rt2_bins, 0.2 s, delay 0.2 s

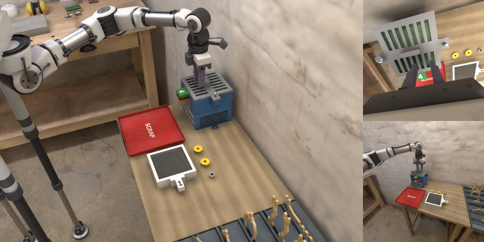R 819 18 190, 0 0 -100, 19 -98 0, 33. Base. Camera 653 -978 865, 7 76 -65, 99 -14 -6

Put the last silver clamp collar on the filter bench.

0 132 161 129 128 128 128 180 128 128 128
